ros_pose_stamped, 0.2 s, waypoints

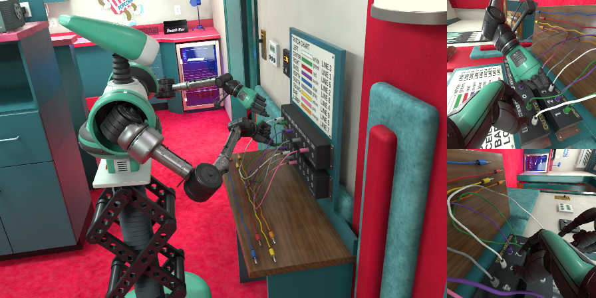R 546 92 983, 80 0 -61, -1 100 0, 12, tips 15 27 124, 15 66 125, 6 44 74, -9 40 66, -21 39 59. L 539 174 1079, 80 1 -60, -2 100 -1, 12, tips 15 -27 125, 15 -66 126, 7 -43 74, -10 -40 66, -21 -39 60. Base. Camera 216 -1347 1638, 8 91 -41, 99 -13 -8
right_pose: {position: {x: 0.5460, y: 0.0924, z: 0.9825}, orientation: {x: -0.004, y: 0.896, z: 0.000, w: 0.444}}
right_gripper: {position: 0.0123}
right_thumb: {thumb_x: 0.0154, thumb_y: 0.0274, thumb_z: 0.1242}
right_index: {index_x: 0.0150, index_y: 0.0659, index_z: 0.1253}
right_middle: {middle_x: 0.0062, middle_y: 0.0435, middle_z: 0.0736}
right_ring: {ring_x: -0.0095, ring_y: 0.0402, ring_z: 0.0659}
right_little: {little_x: -0.0213, little_y: 0.0391, little_z: 0.0595}
left_pose: {position: {x: 0.5391, y: 0.1743, z: 1.0794}, orientation: {x: -0.010, y: 0.896, z: 0.001, w: 0.445}}
left_gripper: {position: 0.0123}
left_thumb: {thumb_x: 0.0153, thumb_y: -0.0274, thumb_z: 0.1246}
left_index: {index_x: 0.0149, index_y: -0.0664, index_z: 0.1257}
left_middle: {middle_x: 0.0066, middle_y: -0.0429, middle_z: 0.0735}
left_ring: {ring_x: -0.0097, ring_y: -0.0401, ring_z: 0.0660}
left_little: {little_x: -0.0215, little_y: -0.0391, little_z: 0.0599}
base: {forward: 0.0000, left: 0.0000, turn_left: 0.000}

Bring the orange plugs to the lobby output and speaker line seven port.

right_pose: {position: {x: 0.5077, y: 0.0886, z: 1.0152}, orientation: {x: 0.000, y: 0.896, z: -0.002, w: 0.444}}
right_thumb: {thumb_x: 0.0152, thumb_y: 0.0273, thumb_z: 0.1243}
right_index: {index_x: 0.0149, index_y: 0.0654, index_z: 0.1252}
right_middle: {middle_x: 0.0062, middle_y: 0.0434, middle_z: 0.0745}
right_ring: {ring_x: -0.0095, ring_y: 0.0402, ring_z: 0.0660}
right_little: {little_x: -0.0212, little_y: 0.0391, little_z: 0.0589}
left_pose: {position: {x: 0.5136, y: 0.1754, z: 1.0789}, orientation: {x: -0.049, y: 0.897, z: 0.020, w: 0.439}}
left_gripper: {position: 0.0120}
left_thumb: {thumb_x: 0.0152, thumb_y: -0.0275, thumb_z: 0.1246}
left_index: {index_x: 0.0148, index_y: -0.0660, index_z: 0.1256}
left_middle: {middle_x: 0.0065, middle_y: -0.0429, middle_z: 0.0738}
left_ring: {ring_x: -0.0097, ring_y: -0.0402, ring_z: 0.0654}
left_little: {little_x: -0.0213, little_y: -0.0391, little_z: 0.0601}
